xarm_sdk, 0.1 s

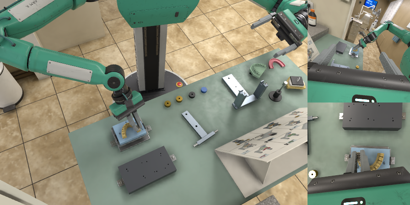R 537 -150 76, 47 26 -85, 47 -88 -1, 9. L 430 293 331, 33 -94 -7, -92 -34 20, 110. Base. Camera 954 -160 899, -52 9 -85, 17 99 0
right.set_servo_cartesian([536.9, -149.9, 76.3, -179.6, -32.2, 27.9])
right.set_gripper_position(66)
left.set_servo_cartesian([430.0, 293.4, 331.3, 109.1, -77.8, 0.5])
left.set_gripper_position(850)
base.move(0.0, 0.0, 0.0)

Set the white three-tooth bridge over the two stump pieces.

right.set_servo_cartesian([536.7, -150.0, 75.6, -179.6, -32.2, 28.0])
right.set_gripper_position(1)
left.set_servo_cartesian([429.8, 293.4, 331.5, 109.3, -77.8, 0.3])
base.move(0.0, -0.1, 0.0)
